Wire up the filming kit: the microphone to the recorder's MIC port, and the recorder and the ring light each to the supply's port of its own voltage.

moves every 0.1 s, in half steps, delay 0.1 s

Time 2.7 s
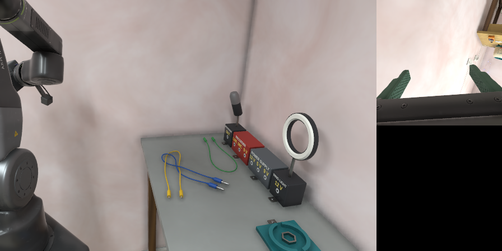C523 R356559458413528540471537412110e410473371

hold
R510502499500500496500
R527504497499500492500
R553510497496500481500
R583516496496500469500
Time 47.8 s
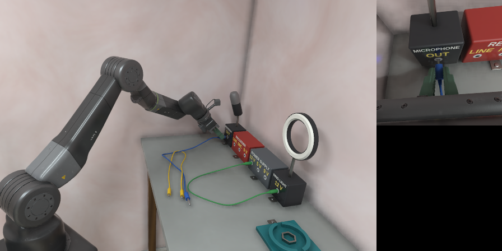C523 R547632533566573517525500403014e451550464

R518500504
R520500504
R520500504
R520500504
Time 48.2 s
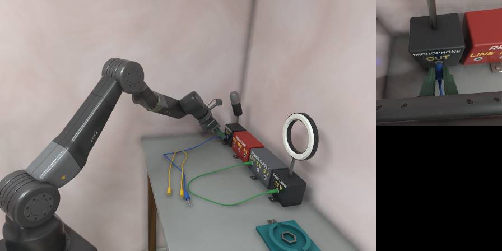C523 R549632534566573517525500403014e452551465

R520500504
R522500505
R526500505
R502500500500500500500
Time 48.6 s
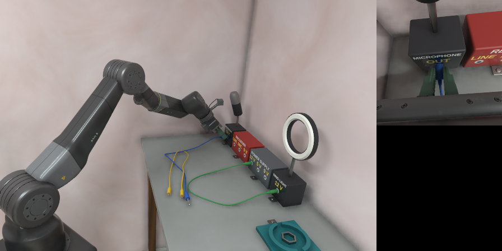C523 R550632534565574517525499403014e453553465

R502500500502500496500
hold
hold
hold
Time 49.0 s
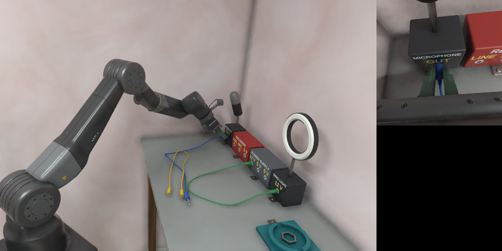C523 R550632534566573517525500403014e452552465

hold
R500498498500500498500
R499498496
hold
hold
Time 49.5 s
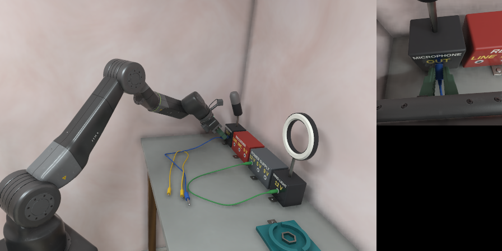C523 R550632534566573518526500403014e452551465

hold
hold
R496498498500500498522
hold
hold
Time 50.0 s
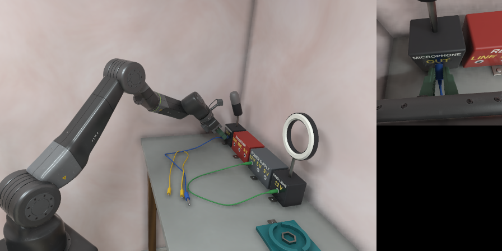C523 R550632534567572518526500403014e452551465

hold
hold
hold
R495492495
R487480490
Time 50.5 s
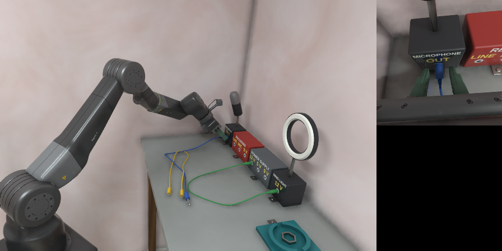C523 R550632534567572518526500403036e452550464

R473466472500508500500
R458458446500520500500
R449454423500532500500
R445460404500544502500
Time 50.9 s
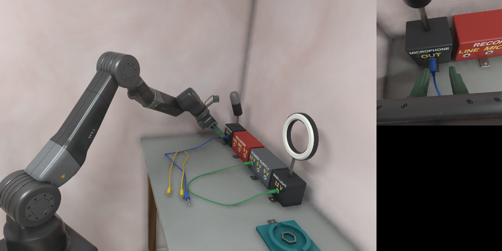C523 R543624525568572511516500401036e445541458

R449470395500552502500
R451476389500556502500
R454482385500556502500
R454486383500556502500
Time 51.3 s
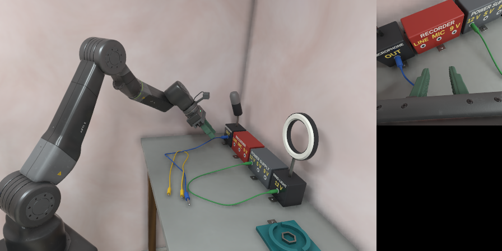C523 R531618502567573484477500403036e438532450

R456490382500556502500
R458494382500554502500
R459498380500554502500
R461502380500554502500
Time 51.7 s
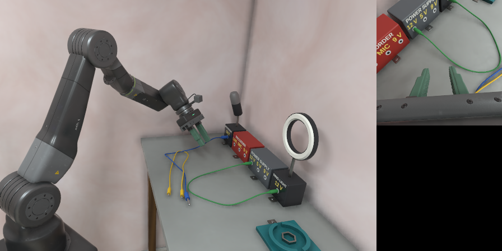C523 R521616477554574460440501420036e434527443

R461506380500554502500
R463510380500554502500
R464516383500552502500
R468522387500552502500
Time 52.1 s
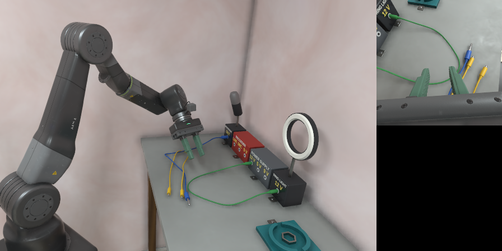C523 R512618451533575442413500450036e435524435

R474528402500548500500
R480532421500540500500
R487530446500526500500
R494524469500514500500
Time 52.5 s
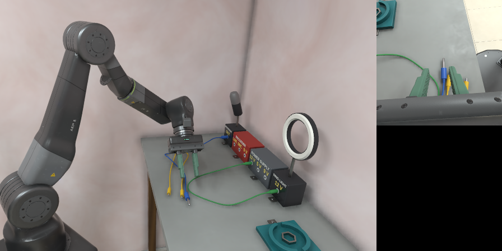C523 R507624431513575435402500481036e439524432

R498516486
hold
hold
hold
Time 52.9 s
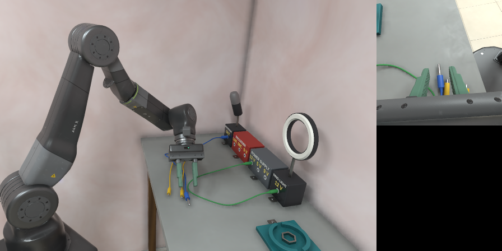C523 R507627428510575434401500484036e441524432

R499506492500500500488
R500518484
R503530478500498500500
R505536476500496500500
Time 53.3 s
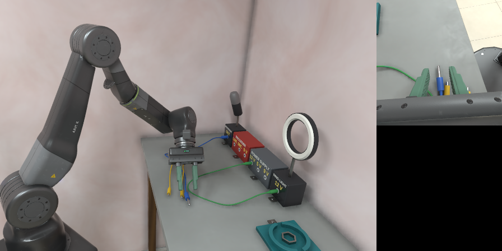C523 R507631425511575434401500484030e442525432

R503534478
R500528484
R499520490
R501512494
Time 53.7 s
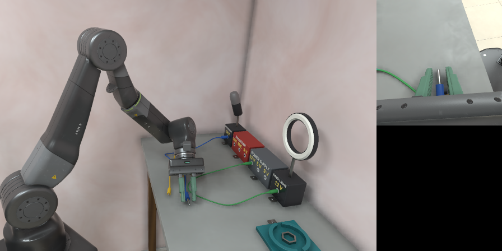C523 R508638422511575434402500483024e446527433

hold
hold
R498498500500500500476
hold
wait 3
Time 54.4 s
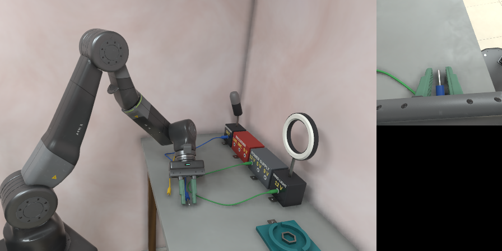C523 R508639422511575434401500483020e446528433

hold
R498498498
R501498490
R504496482
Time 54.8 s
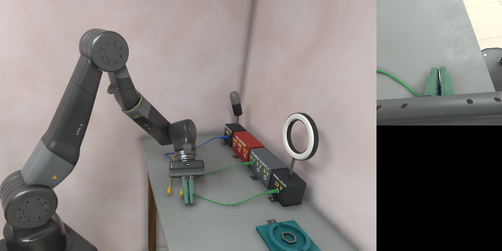C523 R508639421511574434401500483005e446527433

R505496474
R508498471
R507500475
R502500484
